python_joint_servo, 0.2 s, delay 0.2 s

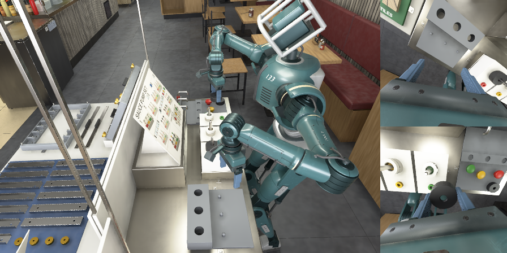R joints 109 41 -96 127 106 -87 67, 328 -124 240, -1 -1 -100, 31 -95 1, 57. L joints 111 91 -95 121 -82 104 -129, 323 411 250, 0 1 -100, 35 -94 -1, 90. Torso joints 424. Base. Camera 418 992 913, 4 -79 -61, -100 0 -6
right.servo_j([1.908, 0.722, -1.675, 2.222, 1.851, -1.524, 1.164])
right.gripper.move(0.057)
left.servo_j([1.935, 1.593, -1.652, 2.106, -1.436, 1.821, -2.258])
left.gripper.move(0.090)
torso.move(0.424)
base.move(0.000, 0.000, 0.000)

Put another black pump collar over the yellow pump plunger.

right.servo_j([1.873, 0.392, -1.607, 1.970, 1.857, -1.543, 0.949])
right.gripper.move(0.048)
left.servo_j([1.936, 1.593, -1.651, 2.105, -1.434, 1.822, -2.258])
